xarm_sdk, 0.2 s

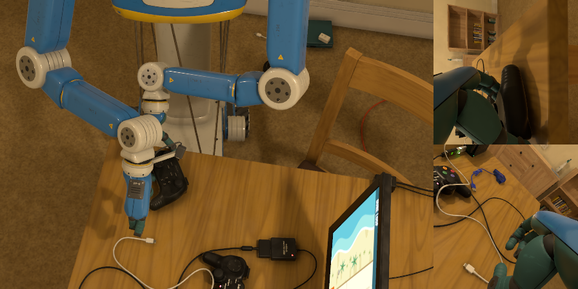R 522 -78 112, 0 0 -100, 98 -17 0, 14, tips 17 26 107, 18 68 108, 6 44 75. L 330 -46 20, 40 46 -79, -75 66 0, 74, tips 15 -3 124, 21 -89 126, 4 -94 125. Camera 1138 50 1492, -51 2 -86, 1 100 2
right.set_servo_cartesian([521.6, -78.4, 111.5, -179.9, -0.2, 80.0])
right.set_gripper_position(128)
right.move_thumb(17.3, 26.2, 106.5)
right.move_index(17.6, 67.5, 107.7)
right.move_middle(6.2, 43.7, 74.6)
left.set_servo_cartesian([329.8, -46.1, 20.2, 179.8, 37.9, -131.4])
left.set_gripper_position(652)
left.move_thumb(15.1, -2.5, 124.4)
left.move_index(21.0, -88.6, 125.6)
left.move_middle(4.2, -93.8, 125.3)

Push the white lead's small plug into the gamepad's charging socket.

right.set_servo_cartesian([521.7, -78.4, 111.5, -179.9, -0.1, 80.0])
right.set_gripper_position(131)
right.move_thumb(17.2, 26.2, 106.5)
right.move_index(17.6, 67.7, 107.8)
right.move_middle(6.2, 43.7, 74.7)
left.set_gripper_position(513)
left.move_thumb(15.7, -19.8, 123.9)
left.move_index(21.0, -76.8, 125.1)
left.move_middle(4.2, -88.3, 125.3)
